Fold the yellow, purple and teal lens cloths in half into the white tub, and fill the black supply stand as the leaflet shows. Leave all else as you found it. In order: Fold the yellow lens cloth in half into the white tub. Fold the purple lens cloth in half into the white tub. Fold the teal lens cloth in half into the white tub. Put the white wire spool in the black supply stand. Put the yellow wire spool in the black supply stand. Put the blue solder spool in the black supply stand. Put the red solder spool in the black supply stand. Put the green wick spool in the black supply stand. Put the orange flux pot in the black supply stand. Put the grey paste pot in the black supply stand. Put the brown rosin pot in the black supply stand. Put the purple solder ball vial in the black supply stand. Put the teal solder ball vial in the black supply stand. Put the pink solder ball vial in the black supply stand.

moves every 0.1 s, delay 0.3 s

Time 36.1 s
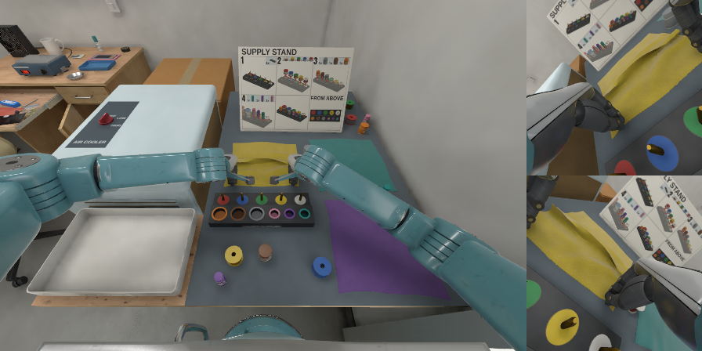C550 R519625350500600502499498600000t514542625i522547624m505546625e578588282 L471625350500600503500503400000t514459626i522453625m504454625e404561296 E500550

R501495502 L499496502
R500492502 L499493502
R499491501i496490495 L500490501e499492502
R500491501 L500490501
R500490501 L500491501
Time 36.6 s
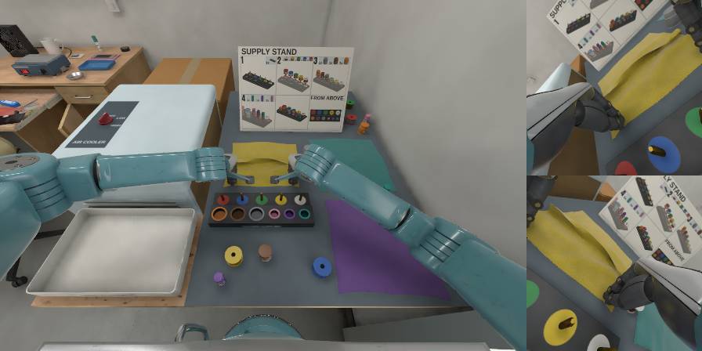C550 R519623350500600502500498600000t514543625i523545624m505546625e578588282 L470623350500600503500503400000t514458625i522453625m504455625e404560295 E500550

R500491501t501501500i498506502m499504500 L500491501t501498499i499497501m500495500
R500491501 L500491501
R500492501 L500492501t501498499
R500495501t501505498i498499499m500501499 L500495501t501496498i500501499m500499500
R500498500t501503499i499499499m500501500 Lt501496499
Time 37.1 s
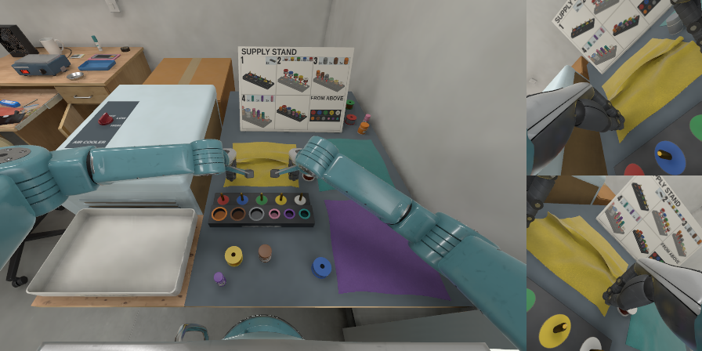C550 R519619351500600502499498600000t514542625i523547625m504548625e578586284 L470619350500600503500503400000t514459625i522451625m504452625e403557296 E500550

Rt502503499i499498499m501500500 Lt501496499i500502499
R500500500t502504498m500499500 Lt501495498i499503499
hold
hold
Ri500498500 Lt501495499i500503499m500501500
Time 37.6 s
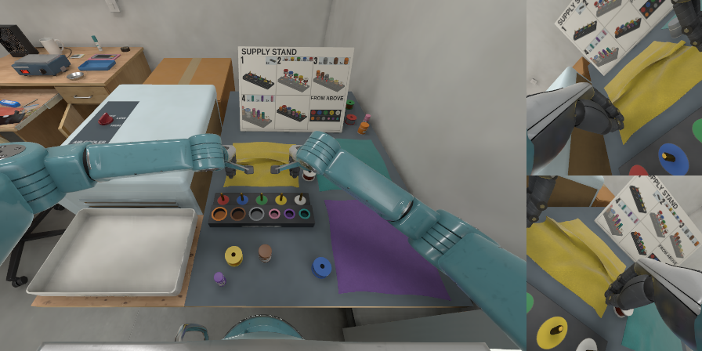C550 R519617351500600502500498600000t514543624i521551625m504550625e578586284 L470617351500600503500503400000t514458624i521449626m504450625e403556296 E500550

Rt501503499 Lt501494499
Lt501495499
Ri500499499 Lt501496499i500502500
Rt501503499 Lt501497499
Rt501503499
Rt501502499i501501500 Li500501499m500500499
